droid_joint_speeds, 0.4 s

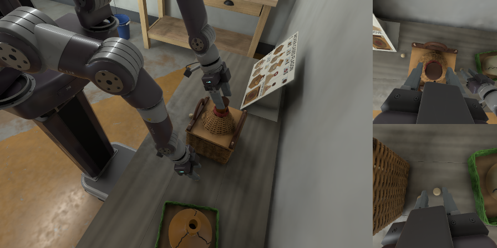R joints -15 75 16 78 0 -16 1, 553 -59 63, 46 12 -88, 24 -97 -1, 38. L joints -5 33 27 93 1 -2 -2, 564 146 269, 48 -4 -88, -9 -100 0, 60. Torso joints 889. Base. Camera 603 -359 766, -19 56 -80, 93 38 4

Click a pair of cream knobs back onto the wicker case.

[0.00, 0.00, 0.00, -0.01, 0.00, 0.01, 0.00, 0.60, 0.15, -0.09, -0.05, -0.02, -0.04, 0.17, 0.03, 0.37, 0.000, 0.000, 0.000, 0.000]
